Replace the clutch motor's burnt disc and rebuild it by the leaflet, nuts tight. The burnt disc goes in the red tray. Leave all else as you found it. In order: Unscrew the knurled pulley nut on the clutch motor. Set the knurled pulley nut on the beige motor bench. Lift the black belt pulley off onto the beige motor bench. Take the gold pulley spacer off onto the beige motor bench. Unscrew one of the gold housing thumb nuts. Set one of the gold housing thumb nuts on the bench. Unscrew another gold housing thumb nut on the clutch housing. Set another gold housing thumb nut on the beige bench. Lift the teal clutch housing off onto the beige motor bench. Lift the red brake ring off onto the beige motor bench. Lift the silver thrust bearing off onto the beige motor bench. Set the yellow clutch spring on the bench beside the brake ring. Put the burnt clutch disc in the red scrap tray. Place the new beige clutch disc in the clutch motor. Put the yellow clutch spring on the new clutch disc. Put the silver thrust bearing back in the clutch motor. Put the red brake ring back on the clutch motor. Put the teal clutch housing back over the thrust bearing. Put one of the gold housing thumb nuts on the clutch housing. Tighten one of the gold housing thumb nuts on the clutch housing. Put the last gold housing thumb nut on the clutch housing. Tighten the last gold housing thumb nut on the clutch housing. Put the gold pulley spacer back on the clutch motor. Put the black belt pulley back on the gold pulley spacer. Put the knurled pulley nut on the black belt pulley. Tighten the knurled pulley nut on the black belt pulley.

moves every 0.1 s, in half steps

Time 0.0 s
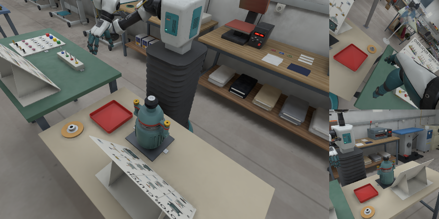C546 R427610467500600500440500420096t515488623i521606624m504606625r487607622l472604602e421615539

R504496499
R504490499
R504476499e499478508
R502458500e502460510
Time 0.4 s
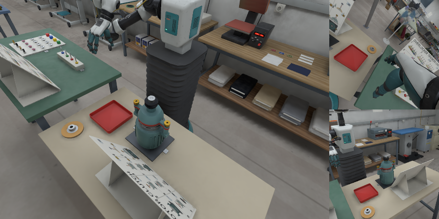C546 R427607467501600500440500420096t515488623i521606624m504606625r487607622l472604602e421615538

R502448500e506448513
R504456499e508454513
R504474499
hold
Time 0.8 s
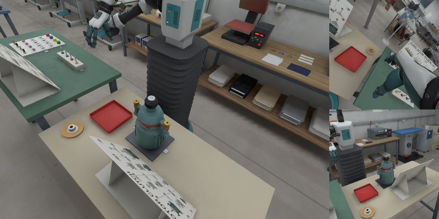C546 R428600467500600500440500420096t515488623i521606624m504606625r487607622l472604602e422607539

hold
hold
hold
hold
hold
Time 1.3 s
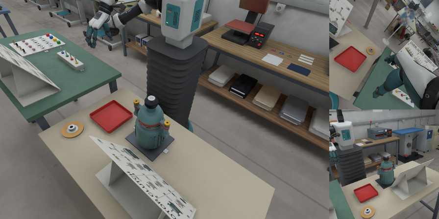C546 R427601467501600500440500420096t515488623i521606624m504606625r487607622l472604602e422607539

B499504501
B499510501
B498517502
B497523503
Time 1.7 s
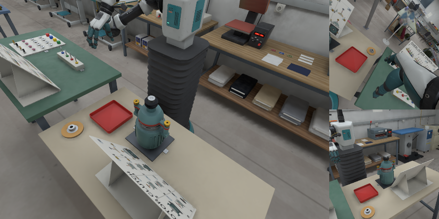C546 R430601465501600500440500420096t515488623i521606624m504606625r487607622l472604602e425607536

B495530505
B494536506
B494543506
B493547507
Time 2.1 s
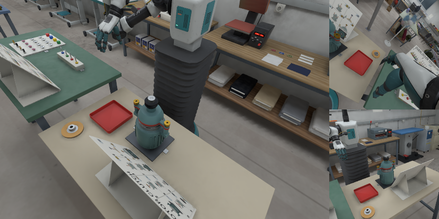C546 R444601456500600500442500419096t515488623i521606624m504606625r487607622l472604602e437607528

R502498498 B492553508
B492556508
B491561509
B491563509
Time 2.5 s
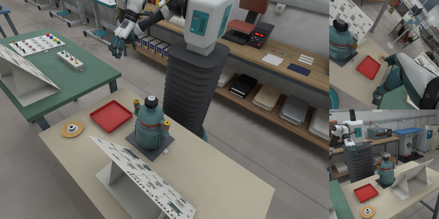C546 R465601444501600500443500418096t515488623i521606624m504606625r487607622l472604602e457607515

B490567510
B490569510
B489569511
B489570510
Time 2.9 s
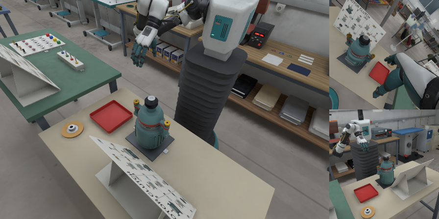C546 R492601428501600500446500416096t515488623i521606624m504606625r487607622l472604602e482607500

B490569510
B490568510
B490567510
B490566510
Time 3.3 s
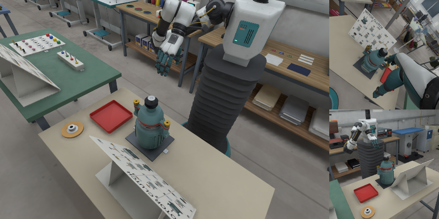C546 R516601416501600500448500415096t515488623i521606624m504606625r487607622l472604602e507607486

B491563509
B491558509
B492554508
B493549507
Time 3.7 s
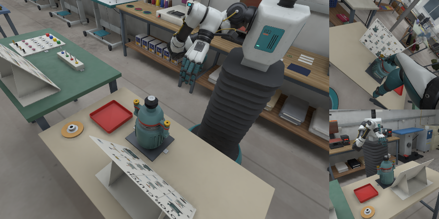C546 R544600402500600500451500413096t515488623i521606624m504606625r487607622l472604602e529607474

B493546506
B494539506
B495533505
B496526504
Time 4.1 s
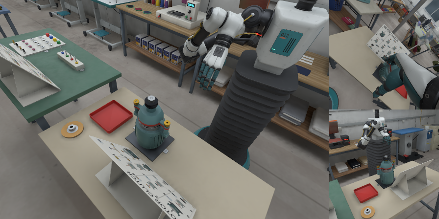C546 R561601395500600500452500412096t515488623i521606624m504606625r487607622l472604602e545606466

B497520503
B498513502
B499506501
hold
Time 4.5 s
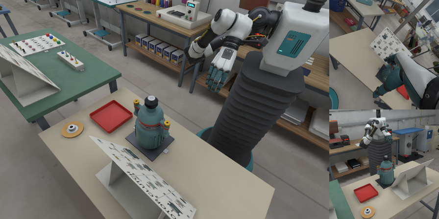C546 R567601392500600500452500412096t515488623i521606624m504606625r487607622l472604602e550606464

hold
hold
hold
hold
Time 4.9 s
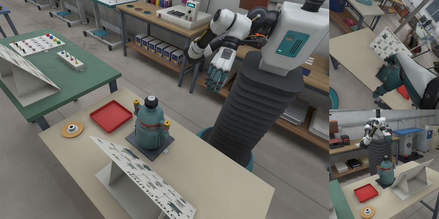C546 R566601392501600500453500412096t515488623i521606624m504606625r487607622l472604602e550607463

hold
R504498501500500498500
R506500501501498496500
R510502502501498494500
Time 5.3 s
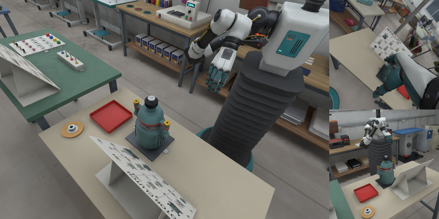C546 R567601392502600500453501412096t515488623i521606624m504606625r487607622l472604602e550607463

R514502502501496494500
R516504502500496490500
R520504503500496488500
R523504506500496484500
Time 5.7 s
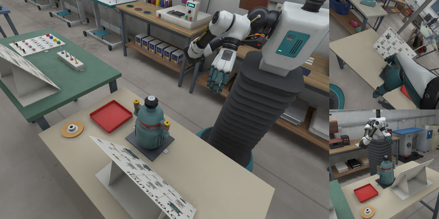C546 R569602393506600500455503411096t515488623i521606624m504606625r487607622l472604602e550607465

R525504506501494482500
R527504506501494480500
R531504507502494476500
R537502510502494472500
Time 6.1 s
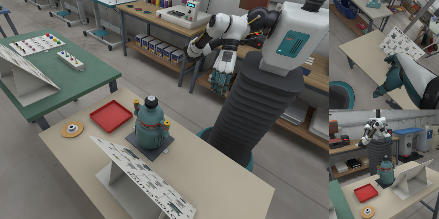C546 R574603394520598502459510409096t515488623i521606624m504606625r487607622l472604602e550606468

R539500510503494470500
R541496512503494466500
R540492514504496464500
R542488515504498460500
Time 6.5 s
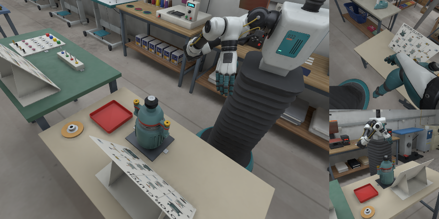C546 R582603397540592504466520408096t515488623i521606624m504606625r487607622l472604602e550606472

R542484515505498456500
R542478515505500452500
R540470516506502448500
R536462516508506447500
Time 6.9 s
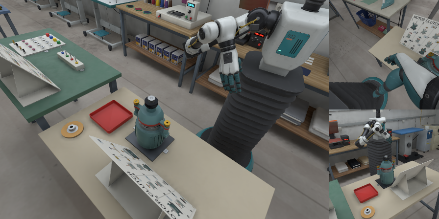C546 R590599400565575507473532409096t515488623i521606624m504606625r487607622l472604602e549604478

R532454513511506443500
R529446511512508439500
R519440507514512437500
R510434504516516436500
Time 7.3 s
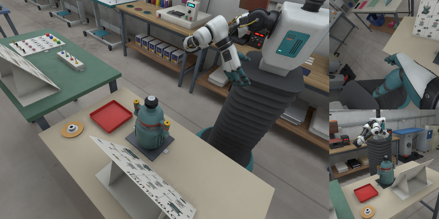C546 R596589402589545507484546413096t515488623i521606624m504606625r487607622l472604602e548601484

R500430498519518432500
R489424492519520430500
R474422484521522428500
R459420477524524427500
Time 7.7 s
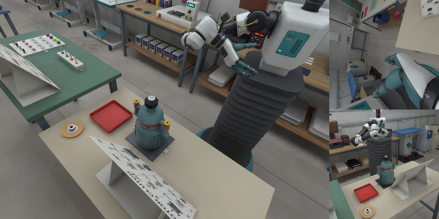C546 R595576402600509500495559420096t515488623i521606624m504606625r487607622l472604602e548596491

R443424473526526425500
R428428467528528423500
R413436462530530422500
R397444458533532420500
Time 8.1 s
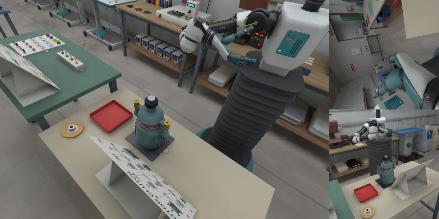C546 R581559395588458478517571432096t515488623i521606624m504606625r487607622l472604602e547591497

R383458456533534420500
R371470456535534420500
R359486456535536418500e499470518
R345496458536540414500e496472514
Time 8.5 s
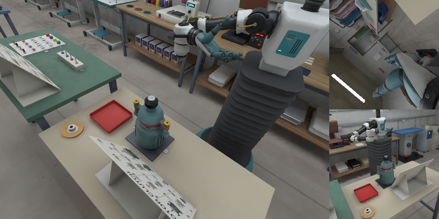C546 R555552387550430449540571442096t515488623i521606624m504606625r487607622l472604602e546585501

R335502456530548414500e500484510
R342496461521552420500e505512497
R361490470513552429500e502534486
R378484479506548434500e505544481
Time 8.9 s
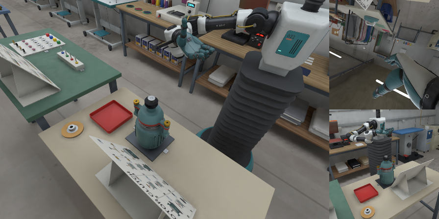C546 R524552380493428431554555437096t515488623i521606624m504606625r487607622l472604602e546584501

R385488486504546434500e506546475
R394500492502542434500
R399508498500540433500
R411516502499538431500
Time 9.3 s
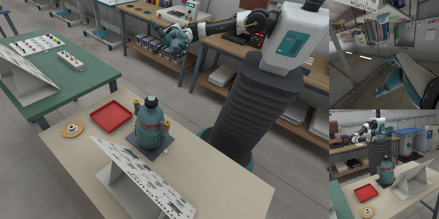C546 R501552379446443438554533422096t515488623i521606624m504606625r487607622l472604602e547592496

R420524504499534431500
R433530504497530431500
R445536504496528433500
R457540503496526433500
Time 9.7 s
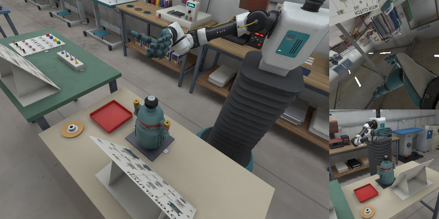C546 R485560380416473453547509412096t515488623i521606624m504606625r487607622l472604602e548599489

R467544503496524433500
R480546501496522433500
R490548500498522435500
R498546498498520437500
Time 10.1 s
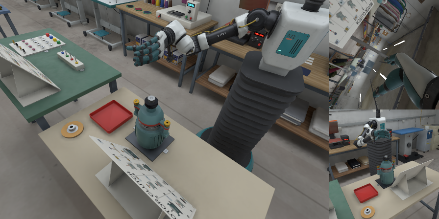C546 R480571381407512466533490406096t515488623i521606624m504606625r487607622l472604602e549604480

R502546498499518439500
R498548500499518439500
R491550503502518438500
R487548504504518438500
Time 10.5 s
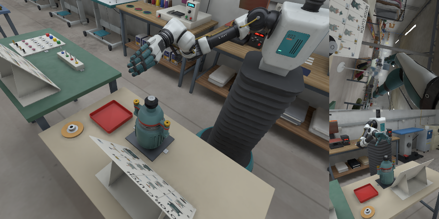C546 R479581381413543476518481403096t515488623i521606624m504606625r487607622l472604602e550606472

R489546504506518438500
R497542504505516442500
R508538501505514444500
R516530499504510446500
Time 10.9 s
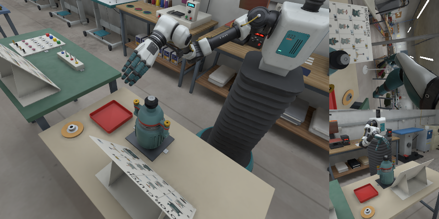C546 R478593382438577487497481402096t515488623i521606624m504606625r487607622l472604602e549604462

R523522497506508450500
R527518496505506454500
R529512496506506459500
R531508495506504460500
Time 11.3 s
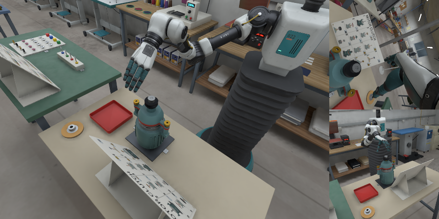C546 R483598382464593492488487402096t515488623i521606624m504606625r487607622l472604602e548601455

R533504495508502465500
R531502495507500469500
R529498496506500473500
R527496496504500474500
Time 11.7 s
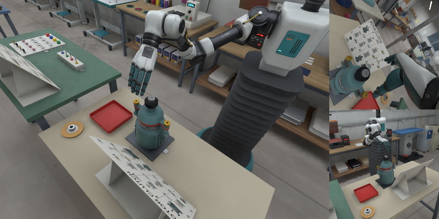C546 R490599381484599496485494401096t515488623i521606624m504606625r487607622l472604602e548598450

R525494498505500479500
R522494499505498483500
R518494499504498486500
R516494499502498490500
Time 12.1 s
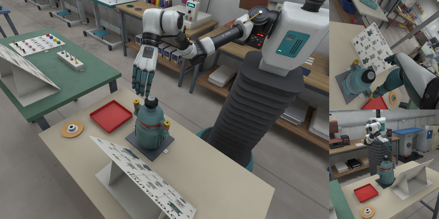C546 R494599381496600499485499401096t515488623i521606624m504606625r487607622l472604602e547596447

R512494500501500492500
R508494501
hold
hold
R504496501
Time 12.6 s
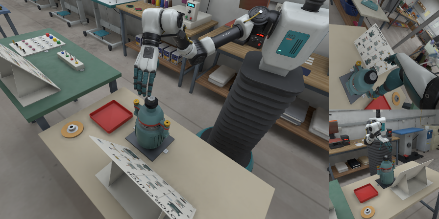C546 R495599380500600500485500401096t515488623i521606624m504606625r487607622l472604602e547595446

hold
R506494501
R508492501
hold
hold
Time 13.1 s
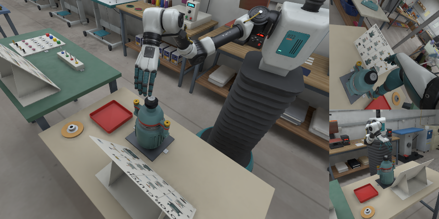C546 R496598380500600500485500401096t515488623i521606624m504606625r487607622l472604602e547595446

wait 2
Rr500497501
Ri501500500m501500500r500476499l501488505
Ri502500500m502500500r501442481l504457504
Ri502500500r502440455l507437481
Rr503462450l506450456
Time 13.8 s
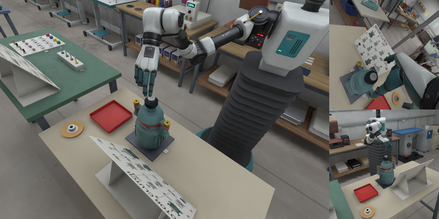C546 R496598380500600500485500401096t515488623i523605624m506606625r488550603l476561605e547595446

Rr501489465l503478459
Rr501499486l500498478
Rl500502493
R502494502500502500500t500508501i501489501m500492500r500501497l500501495
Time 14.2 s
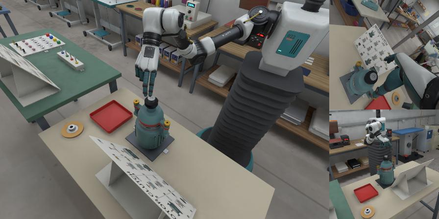C546 R496598380500600500485500401096t515488623i523606624m506606625r490540568l478539564e547595446

R500488502500512500500t500512501i501485501m500488500
R497482504500526500500t500513501i500487500m500488500
R495478503500542500500t500512500i500489500m500488500
R495484503500554500500t500513500i500488500m500488500
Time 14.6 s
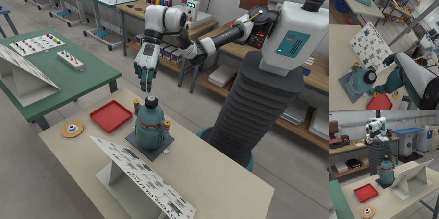C546 R495596381500600500471500404074t515502624i524589625m506592625r490540566l478539560e548596445

R500494502500560500500t500513500i500487500m500488500
R504504499500564500500t500512500i500489500m500488500
R507512497500564500500t500510500i500495500m500489500
R509516495500564502500t500502500i500497500m500495500
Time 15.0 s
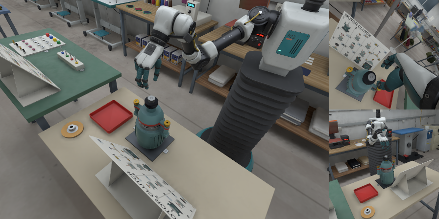C546 R494596381501600500440500420047t515516624i524575625m506579625r490540566l478539560e552601441

R509518495502564502500t500502500m500496500
R509518497502564500500t500504499i500497499m500497499l501500499
R506518499502564500500t500501500i500499500m500499500l501500500
R506518499500562500500t500508499i500496500m500496499l501500499
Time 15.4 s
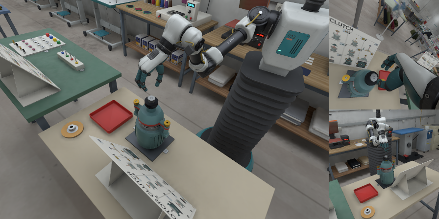C546 R495601380500600500410500456037t515520624i524573625m506573625r490540566l479539560e559605433

R504518501502560500500t500500501i500501500m500501500l500499500
R504516501502556500500i500501500
R504516501502544500500t500497500
R504516499500530500500t500499500
